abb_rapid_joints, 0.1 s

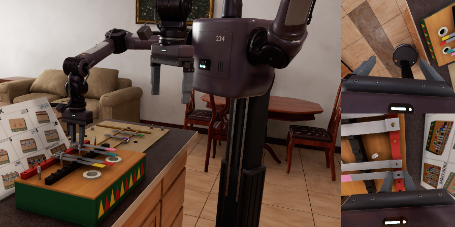R joints 88 55 -108 87 -70 0 89, 502 -335 140, 0 0 -100, 54 -84 0, 26. L joints 143 32 -131 104 -72 40 152, 477 186 411, 0 0 -100, 0 -100 0, 110. Torso joints 922. Base. Camera 961 778 548, -62 -75 -24, -78 63 5
T_ROB_R: MoveAbsJ [88.3,55.2,-107.9,87.2,-70.2,-0.3,89.5], vmax, fine, tool0;
T_ROB_R: g_MoveTo 25.6;
T_ROB_L: MoveAbsJ [142.9,31.9,-131.1,103.9,-71.9,39.6,152.2], vmax, fine, tool0;
T_ROB_L: g_MoveTo 110.0;
Set_torso [922.0];
Set_base [0.0,0.0,0.0];

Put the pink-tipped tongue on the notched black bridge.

T_ROB_R: MoveAbsJ [87.4,55.3,-107.9,86.8,-69.1,-0.3,89.1], vmax, fine, tool0;
T_ROB_R: g_MoveTo 0.0;
Set_base [-0.1,-0.1,0.0];
